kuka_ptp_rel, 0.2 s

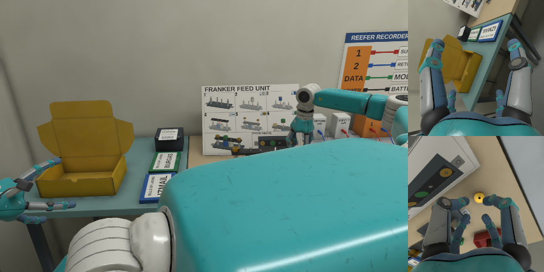R joints 74 65 -65 77 -91 85 35, 565 -395 66, 10 0 -99, -98 14 -10, 36, tips 0 -25 123, 25 0 123, 0 25 123, -25 0 123. L joints 2 42 48 123 -82 88 -129, 373 426 182, 69 -62 -37, -71 -68 -19, 126, tips 0 73 123, 73 0 123, 0 -73 123, -73 0 123. Torso joints 399. Base. Camera -232 238 532, 88 -27 -40, -31 -95 -3

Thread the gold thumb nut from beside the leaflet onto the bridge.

R: PTP_REL {A1 0.16, A2 -3.03, A3 -1.21, A4 -5.74, A5 1.07, A6 2.66, A7 -7.78}
R: GRIP(36.4)
